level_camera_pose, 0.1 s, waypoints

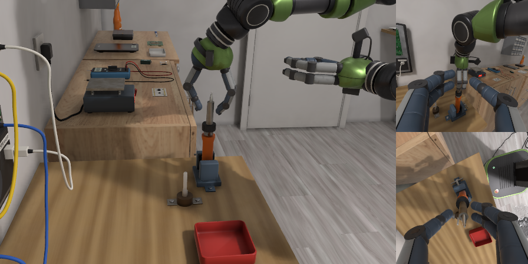R 37 299 841, 0 100 1, 98 1 -18, 32, tips 0 -25 146, 12 24 147, -12 24 146. L 200 184 776, -92 -1 39, 39 1 92, 26, tips 0 22 145, 12 -21 146, -12 -21 146. Camera 491, 1 40 92, 100 -4 0
R509575460500600501598501482032t500500500i500500500m500500500 L550546444408499539539501592026t500500500i500500500m500500500

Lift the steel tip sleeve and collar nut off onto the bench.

R509575460500600501598500482032t500502500i500498500m500498500
